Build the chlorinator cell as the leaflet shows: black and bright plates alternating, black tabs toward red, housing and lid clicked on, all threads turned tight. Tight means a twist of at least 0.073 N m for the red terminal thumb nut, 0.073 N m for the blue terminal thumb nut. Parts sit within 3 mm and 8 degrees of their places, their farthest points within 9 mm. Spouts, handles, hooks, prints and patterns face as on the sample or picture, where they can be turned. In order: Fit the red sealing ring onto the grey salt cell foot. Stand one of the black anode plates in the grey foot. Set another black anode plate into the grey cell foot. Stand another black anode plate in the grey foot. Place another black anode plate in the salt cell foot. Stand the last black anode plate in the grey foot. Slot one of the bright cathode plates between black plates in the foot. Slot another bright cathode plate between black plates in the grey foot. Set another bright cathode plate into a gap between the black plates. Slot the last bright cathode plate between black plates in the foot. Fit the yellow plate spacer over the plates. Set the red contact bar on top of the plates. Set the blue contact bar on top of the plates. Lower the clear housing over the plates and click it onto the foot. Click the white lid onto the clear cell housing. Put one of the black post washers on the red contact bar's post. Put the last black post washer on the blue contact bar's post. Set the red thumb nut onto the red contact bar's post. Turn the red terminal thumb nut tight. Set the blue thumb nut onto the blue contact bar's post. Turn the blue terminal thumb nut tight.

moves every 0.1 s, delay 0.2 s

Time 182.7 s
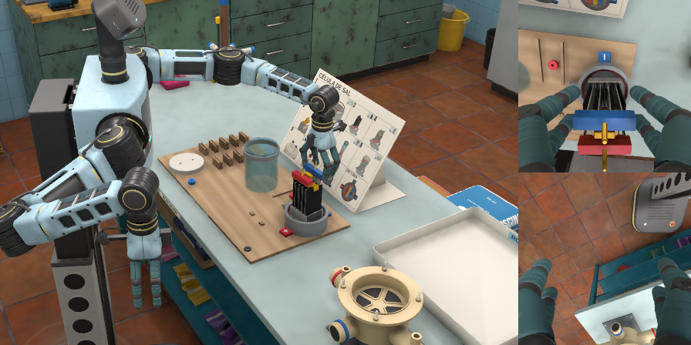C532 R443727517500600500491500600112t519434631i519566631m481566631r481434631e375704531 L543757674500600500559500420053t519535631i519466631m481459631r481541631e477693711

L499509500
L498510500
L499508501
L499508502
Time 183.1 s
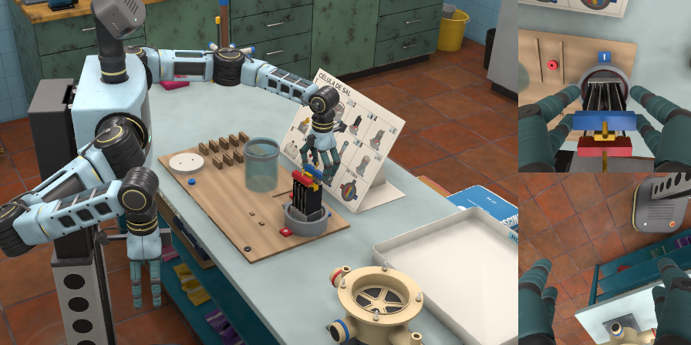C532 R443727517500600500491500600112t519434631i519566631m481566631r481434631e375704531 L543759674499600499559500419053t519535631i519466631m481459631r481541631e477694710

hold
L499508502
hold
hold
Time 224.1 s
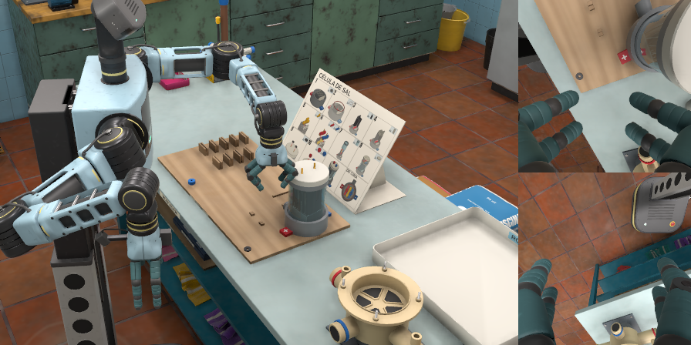C532 R443727517500600500491500600112t519434631i519566631m481566631r481434631e375704531 L507756645501600500597499523044t519529614i519469616m481470615r481529613e476692715

L479569486500447500500t500497499i500503498m500502499r500498499
L480565486500450500500t500496498i500504498m500504498r500495498
L483559488500455500500t500499499i500502499m500501499r500499499
L487548492500466499500
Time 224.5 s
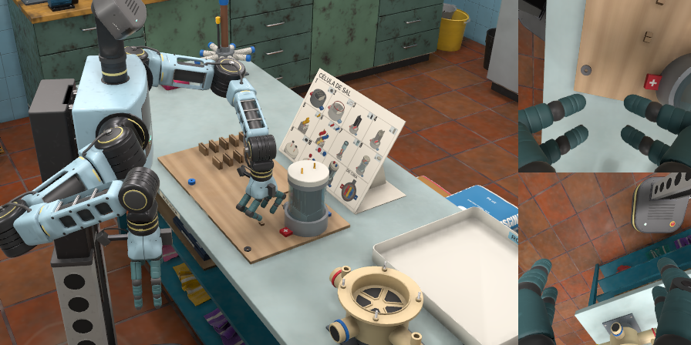C532 R443727517500600500491500600112t519434631i519566631m481566631r481434631e375704531 L501776640500600501573500568034t519525610i519475610m481476610r481525610e476703709

L491536495499479499500
L495522498499489499500
hold
hold
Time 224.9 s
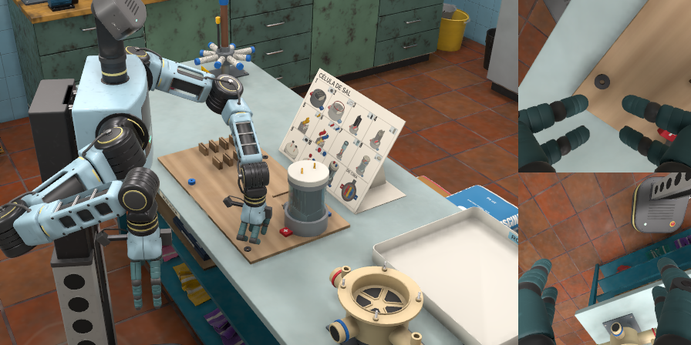C532 R443727517500600500491500600112t519434631i519566631m481566631r481434631e375704531 L496795636500600501533499594029t519523609i519477609m481477609r481523609e473713704

hold
hold
hold
hold
L500506501
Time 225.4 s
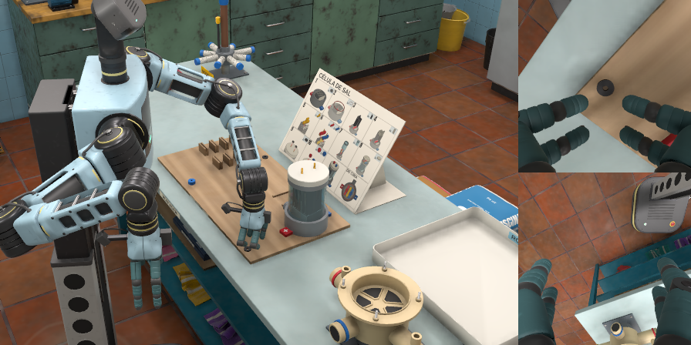C532 R443727517500600500491500600112t519434631i519566631m481566631r481434631e375704531 L495798636500600500529500596030t519523609i519477609m481477609r481523609e473715703

L500513501500501500500
L500517501
L499517501
L499515501
L499512501
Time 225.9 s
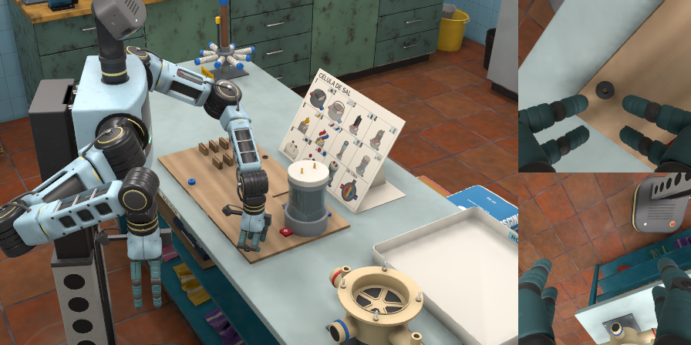C532 R443727517500600500491500600112t519434631i519566631m481566631r481434631e375704531 L496801636500600500530500596030t519523609i519477609m481477609r481523609e472717702

hold
L499504501
hold
Li500499500
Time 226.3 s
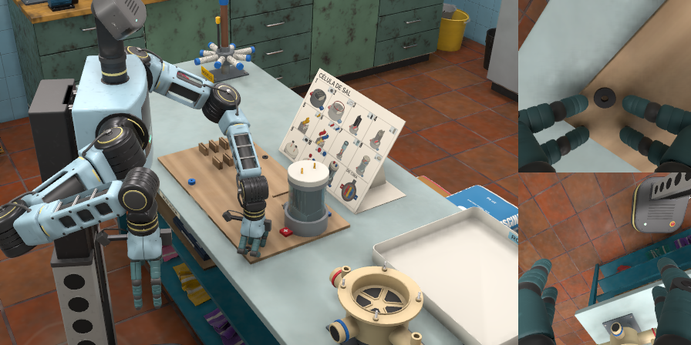C532 R443727517500600500491500600112t519434631i519566631m481566631r481434631e375704531 L496805636500600501530500595030t519523609i519477609m481477609r481523609e471719701

Lr500500501
Li500499501m500500501
Lt500496501i500504501m500504501r500496501
hold
Lt500495500i500505500m500505500r500495500
Lt500495500i500505500m500505500r500495500
Lt500495500i500505500m500505500r500495500
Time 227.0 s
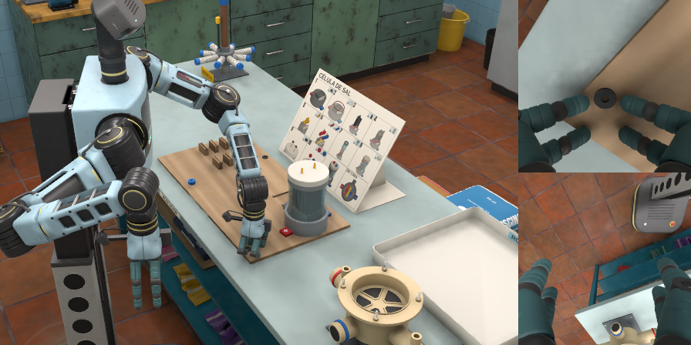C532 R443727517500600500491500600112t519434631i519566631m481566631r481434631e375704531 L496805636500600500530500595025t519521609i519479609m481479609r481521609e471719701

Lt500495500i500505500m500505500r500495500
L499501501t500495500i500505500m500505500r500495500
Lt500501500i500499500m500505500r500495500
Lt500501500i500499500m500505500r500495500
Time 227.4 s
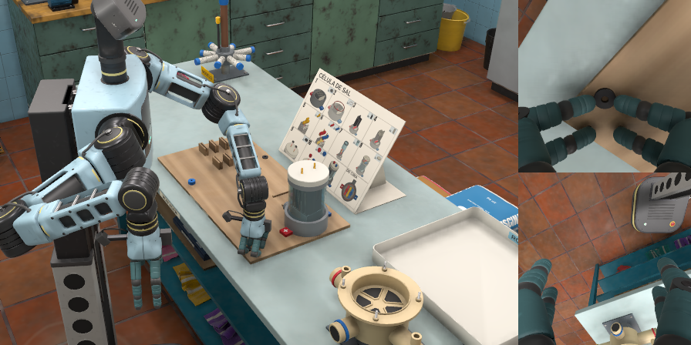C532 R443727517500600500491500600112t519434631i519566631m481566631r481434631e375704531 L496805636500600500530500595015t519515609i519484609m481484609r481516609e471719701

Lm500505500r500495500
Lm500504500r500495500
Lm500504500r500495500
Lm500504501r500495501
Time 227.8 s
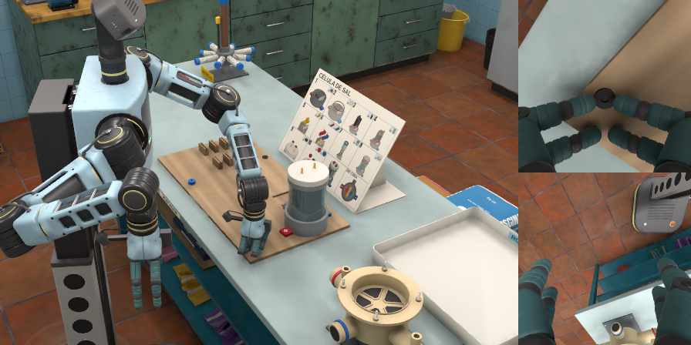C532 R443727517500600500491500600112t519434631i519566631m481566631r481434631e375704531 L496805636500600501530500595014t519515609i519484609m481490609r481511609e471719701

Lt500499500i500501500m500501500r500500499
Lt500498499i500504498m500502498r500498498
hold
L499500501t500497499i500504498m500503498r500497498
